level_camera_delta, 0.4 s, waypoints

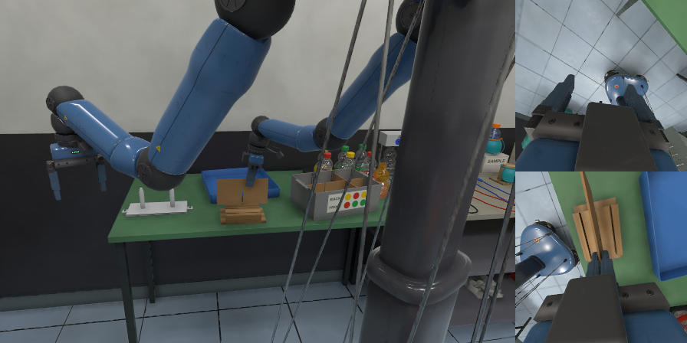R -16 492 1188, -18 98 -2, -12 0 99, 6. L -444 361 796, 0 100 0, 82 0 57, 94. Base. Camera 636, 1 35 94, 100 -3 0

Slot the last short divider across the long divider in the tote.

R512408503500506500494 L500500500 B500500500
